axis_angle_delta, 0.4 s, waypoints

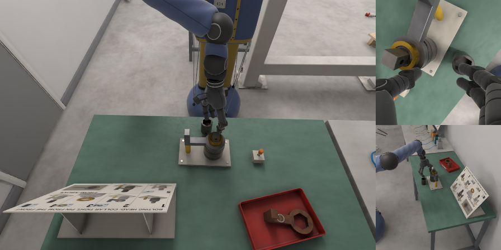R 872 -71 978, 20 8 -98, -89 -41 -22, 70, tips 0 -44 176, 15 48 178, -15 48 178. Base. Camera 1331 -135 1634, -56 -6 -83, -7 100 -2

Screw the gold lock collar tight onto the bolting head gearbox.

position: 5.0 1.2 1.0; rotation: -0.41 0.91 0.01 11.2; gripper: 6.0; thumb: 0.0 0.2 0.0; index: 0.0 -0.6 0.1; middle: 0.0 -0.6 0.1
base: 0.0 0.0 0.0
